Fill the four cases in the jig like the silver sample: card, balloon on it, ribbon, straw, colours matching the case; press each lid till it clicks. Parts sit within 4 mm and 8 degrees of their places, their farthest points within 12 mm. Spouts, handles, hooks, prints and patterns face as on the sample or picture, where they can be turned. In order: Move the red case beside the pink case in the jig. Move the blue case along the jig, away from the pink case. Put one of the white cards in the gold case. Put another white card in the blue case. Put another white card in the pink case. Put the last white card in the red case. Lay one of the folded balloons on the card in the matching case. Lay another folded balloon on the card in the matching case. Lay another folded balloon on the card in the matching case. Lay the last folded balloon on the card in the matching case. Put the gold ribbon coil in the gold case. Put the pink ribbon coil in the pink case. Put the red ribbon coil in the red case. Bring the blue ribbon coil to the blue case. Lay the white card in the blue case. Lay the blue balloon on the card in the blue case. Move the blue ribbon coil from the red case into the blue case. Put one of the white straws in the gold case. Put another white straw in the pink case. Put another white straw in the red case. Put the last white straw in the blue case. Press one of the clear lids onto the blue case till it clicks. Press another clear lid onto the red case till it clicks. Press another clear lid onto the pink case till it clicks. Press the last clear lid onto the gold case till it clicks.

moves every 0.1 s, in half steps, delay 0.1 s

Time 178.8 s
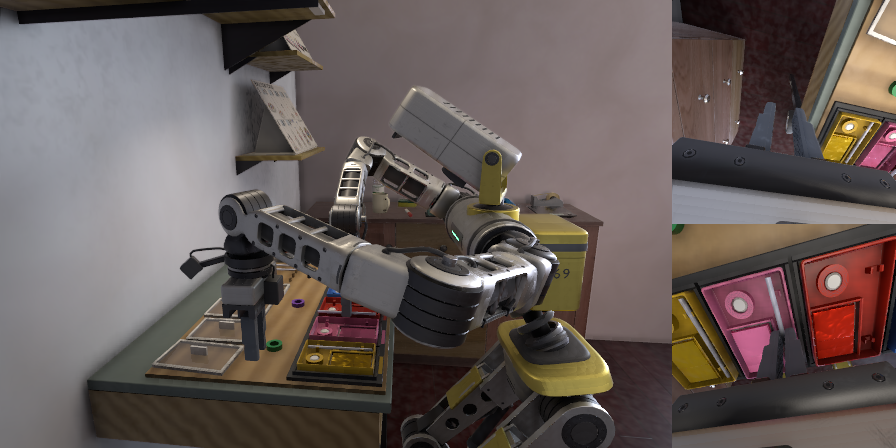C514 R509609477500600500515500599005e524527542 L472589403500600500515500599022e531551364

hold
R500508500
R502514499499500498500
R502516499
R500514500500500500506
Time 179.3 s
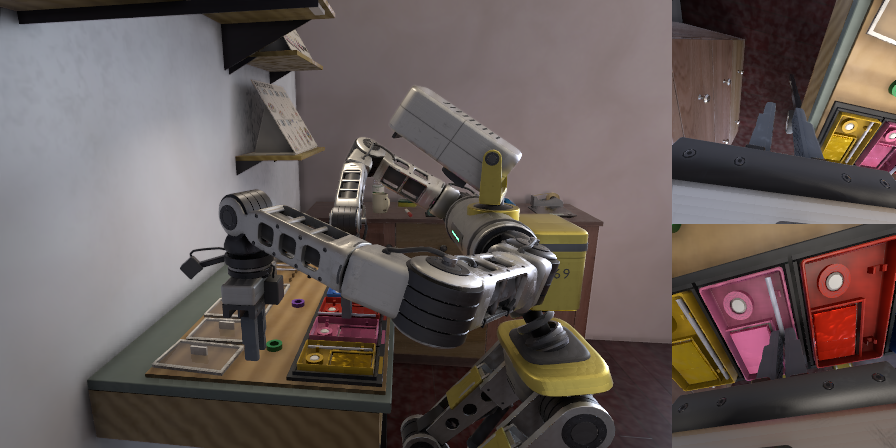C514 R509610477501600500515500599005e523528542 L472589403500600500515500599022e531551364

hold
hold
hold
R498496501
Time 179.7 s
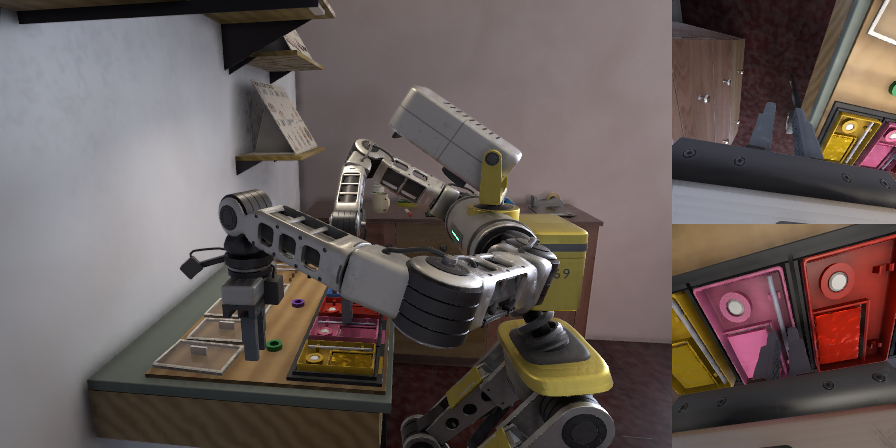C514 R509612477500600500515500599011e523529542 L472589403500600500515500599022e531551364

R497482504
R494468512
R481466540
R466472569500500500506
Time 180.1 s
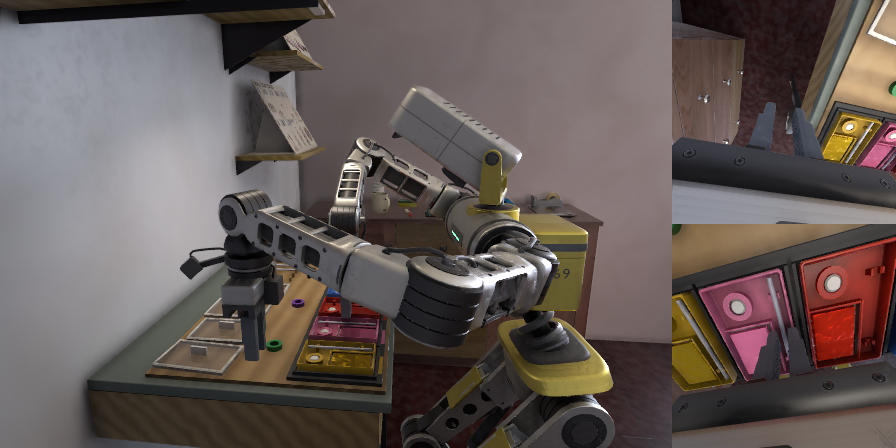C514 R508607479500600500515500599011e524527546 L473589403500600500515500599022e531551364

R458480589
R454486595
R452490596e527508567
R452494596
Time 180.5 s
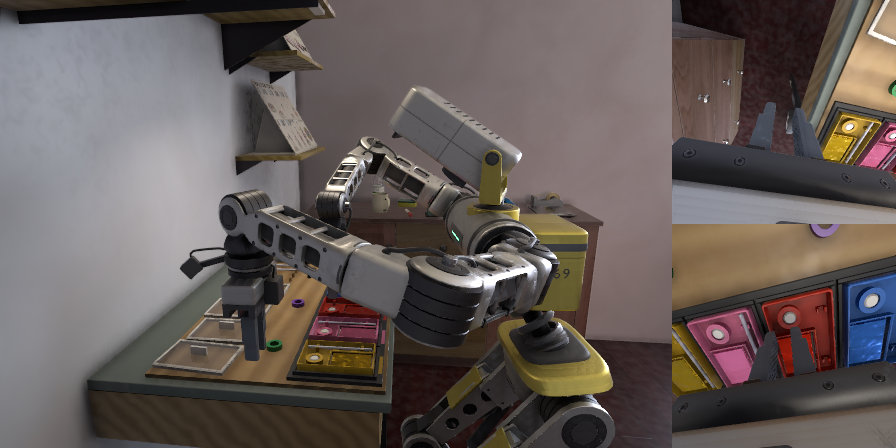C514 R499603498500600500515500599017e530528562 L472589403500600500515500599022e531551364

R454494595
R454496595
R452496596
R452498596
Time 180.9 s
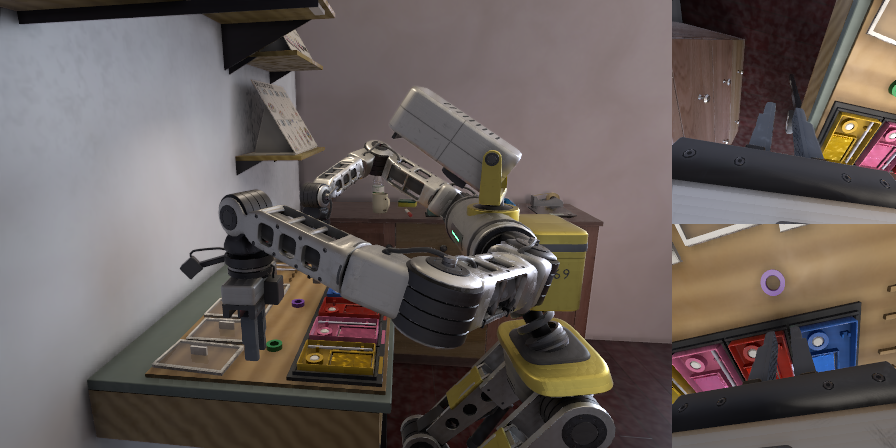C514 R489602518500600500515500599017e535532573 L472589403500600500515500599022e531551364

R452498596500502500500
R452500596e514514524
R454502595
R454502595
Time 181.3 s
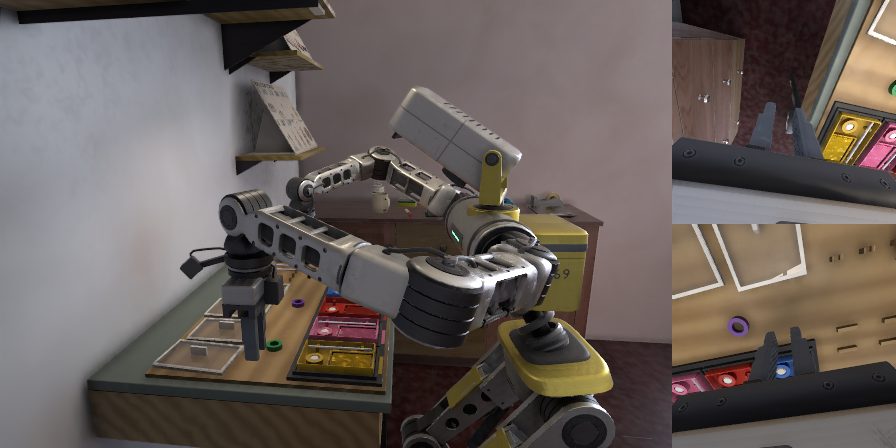C514 R479602538501600499516501599017e538536579 L472589403500600500515500599022e531551364

R452502596
R452504596
R454506595
R455508592
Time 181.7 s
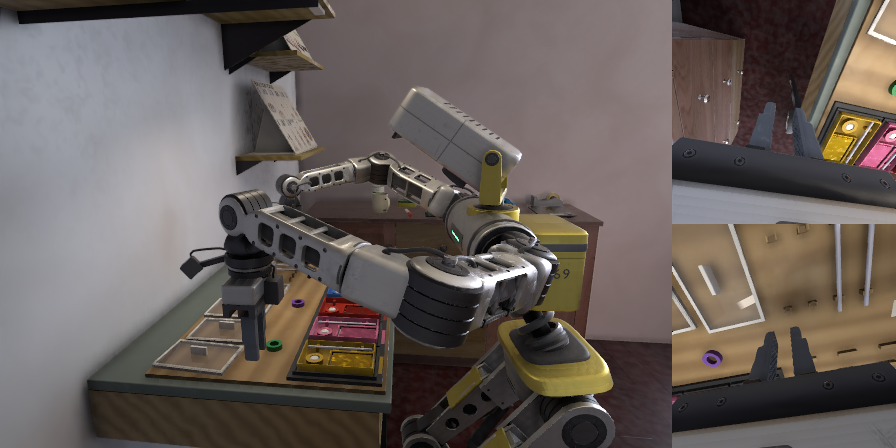C514 R469603559501600499516501599017e537541581 L472589403500600500515500599022e531551364

R456512585
R462518573
R476524547
R488526521
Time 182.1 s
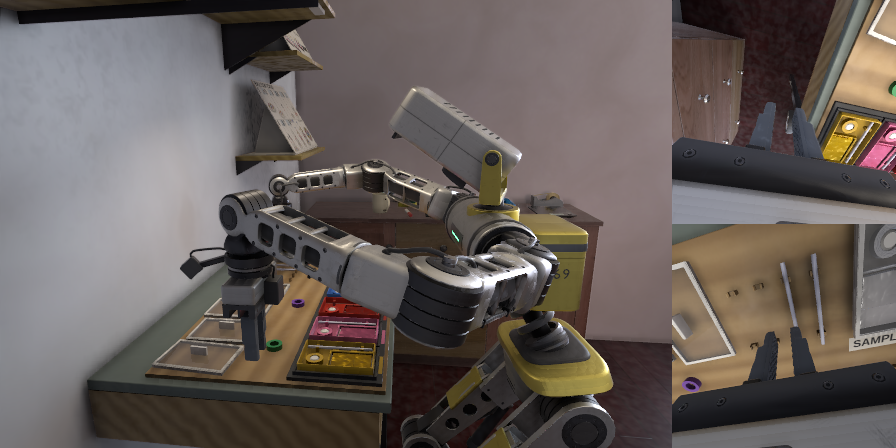C514 R461606576501600499516501599017e532547578 L472589403500600500515500599022e531551364

R495516504
R498506501
hold
hold
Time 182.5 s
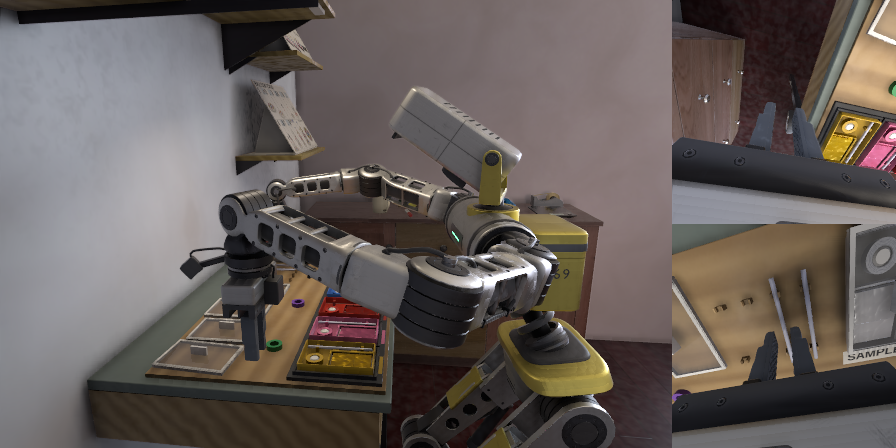C514 R460609577500600500516500599017e531548578 L472589403500600500515500599022e531551364

R503514496
R506530495503498501500
R505538497
R503536501
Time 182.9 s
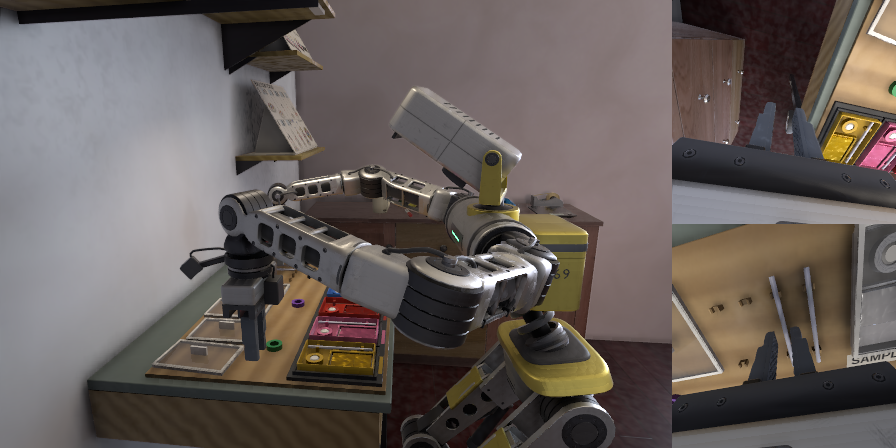C514 R461614577500600501515499599017e532550579 L472589403500600500515500599022e531551364

R500528500
R500518500
hold
hold
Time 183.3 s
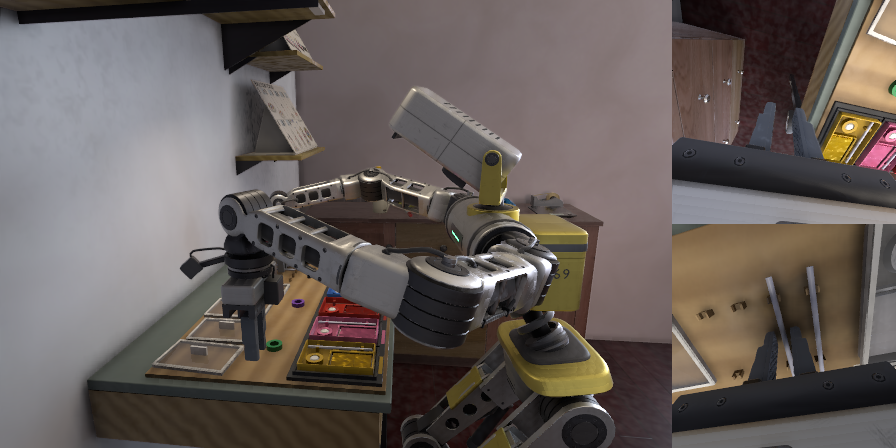C514 R461618577500600501515499599017e532551579 L472589403500600500515500599022e531551364

R500500500500500500490
hold
hold
hold
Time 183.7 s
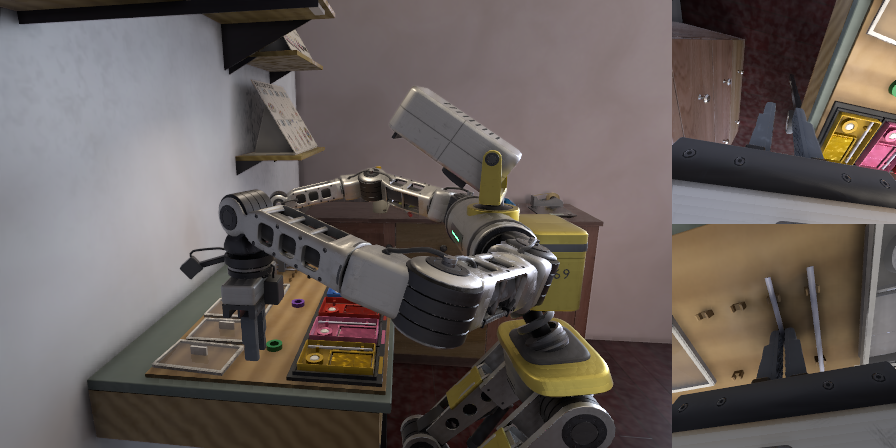C514 R461618577500600501515499599005e532551579 L472589403500600500515500599022e531551364

R500496500
R499480498
R504462494e506474499
R521448470
R541444445
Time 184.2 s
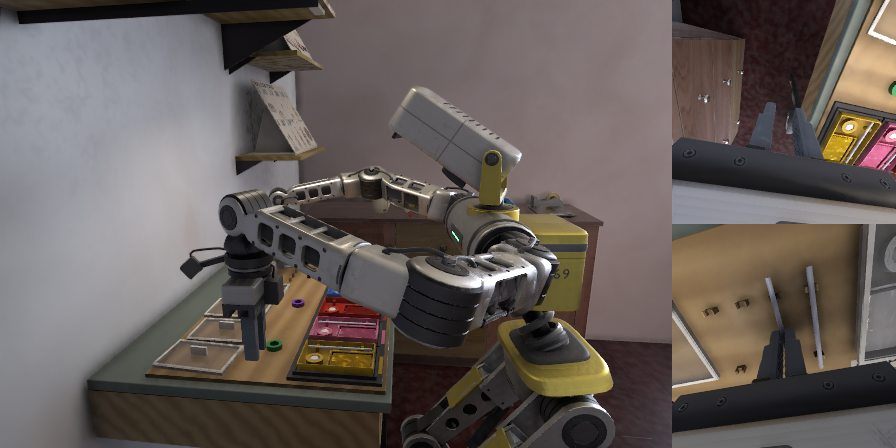C514 R461613576500600501515499599005e534547580 L472589403500600500515500599022e531551364

R554454426
R558468417
R563480413
R564484410
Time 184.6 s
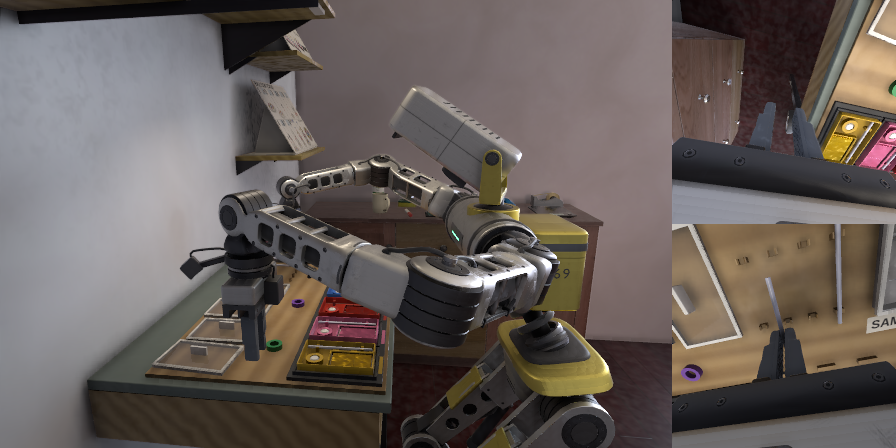C514 R473604560500600501515499599005e541539584 L472589403500600500515500599022e531551364

R564488410
R564492410e509476496
R565496409e504474489
R565498409e497476484
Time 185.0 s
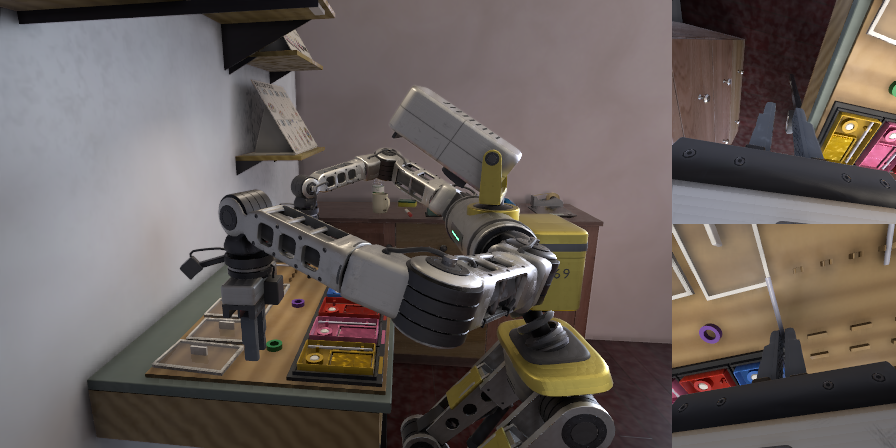C514 R486602541499600501515499599005e543534583 L472589403500600500515500599022e531551364

R564500410e493478481
R564502410e485480472
R564506410e481478465
R562510411e476478458
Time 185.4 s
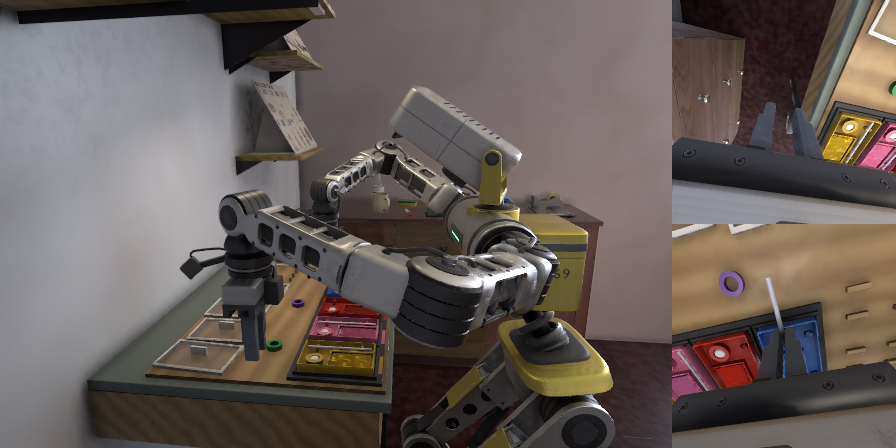C514 R500602522500600501515499599005e540530577 L472589403500600500515500599022e531551364

R558516417e472482456
R551520430e473486457
R532526456e478496468
R515528480
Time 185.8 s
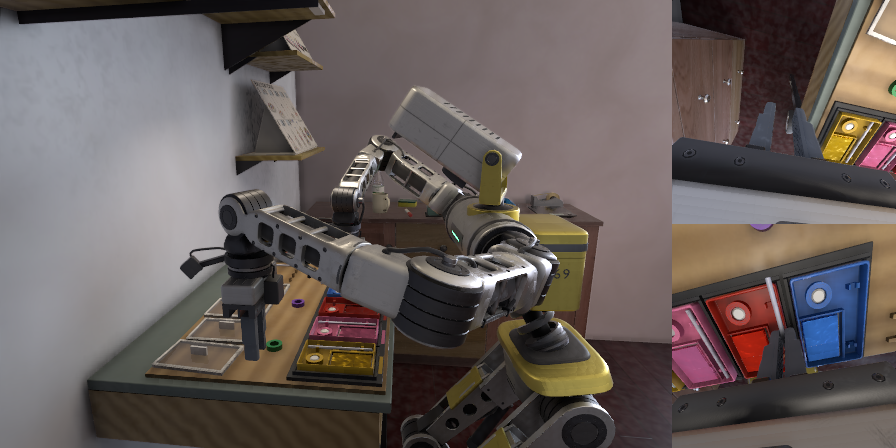C514 R512605505500600501515499599005e535527568 L472589403500600500515500599022e531551364

R504520494
hold
R500500500
hold
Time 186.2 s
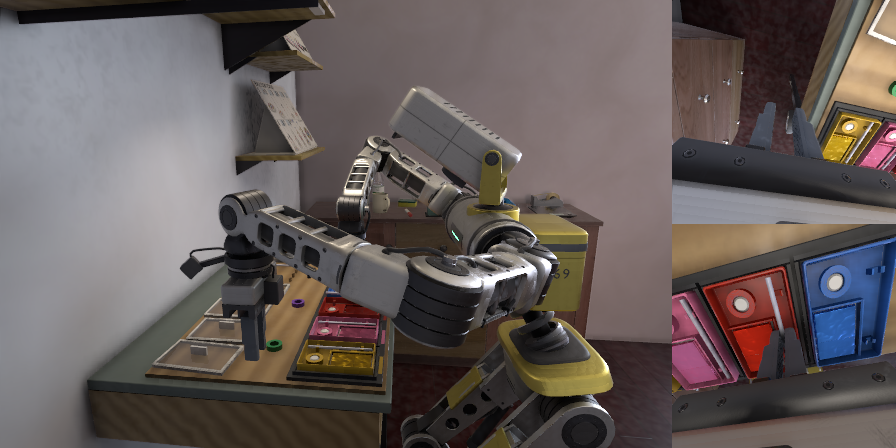C514 R513609504500600501515499599005e533528567 L472589403500600500515500599022e531551364

hold
R499506503498502501500
R500514504
R502516504
R501514502499500498506
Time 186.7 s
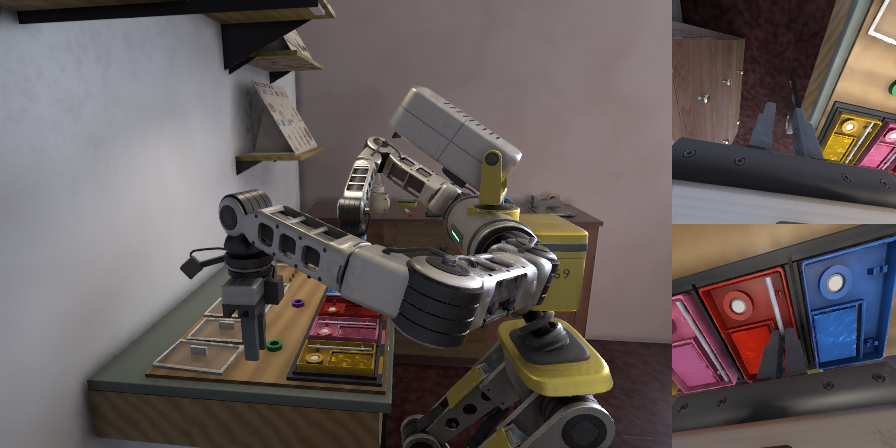C514 R513611504500600500516500599005e533529568 L472589403500600500515500599022e531551364

R500508500
hold
hold
R500496500
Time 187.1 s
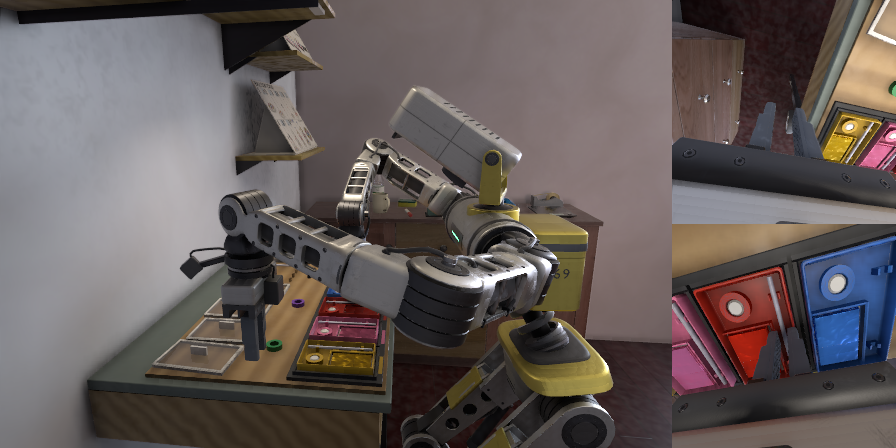C514 R513612504500600500516500599011e533529568 L472589403500600500515500599022e531551364

R497480504
R491464513
R474464543
R455472574500500500506
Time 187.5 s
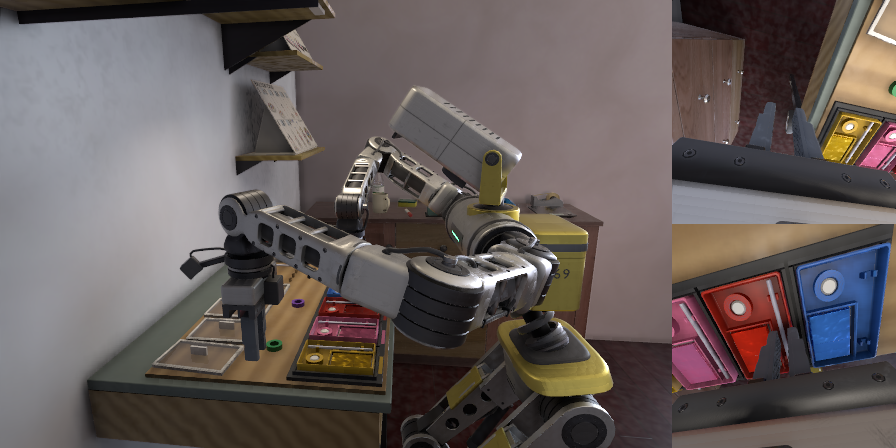C514 R510606508500600500516500599011e536528572 L473589403500600500515500599022e531551364

R443480591
R442486596
R442492596e530518539
R440494597e525516530
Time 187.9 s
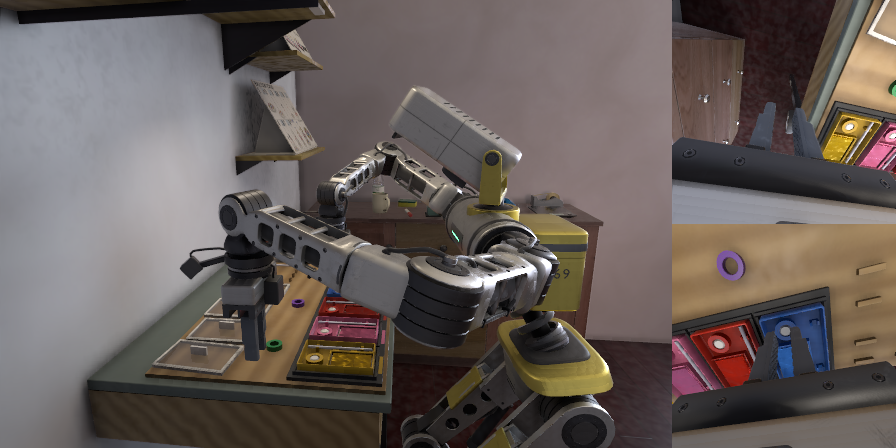C514 R498603528501600499516501599017e543533583 L472589403500600500515500599022e531551364

R440494597e517518523
R440496597e511520519
R440498597e504518514
R439500595e496516506
